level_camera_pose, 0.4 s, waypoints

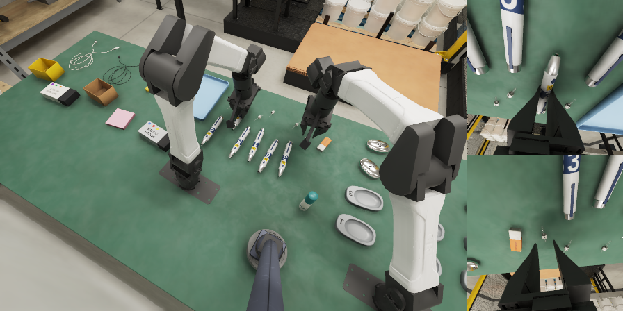R 251 586 425, 9 97 24, -94 0 34, 30. L 26 616 529, 12 96 24, -89 0 45, 17. Camera 629, 0 86 50, 100 0 0
R563647356509597524406500534030 L506654382512596524411500545017

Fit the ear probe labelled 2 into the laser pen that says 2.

R563647356509597523406500534031 L506648382512596524411500545007
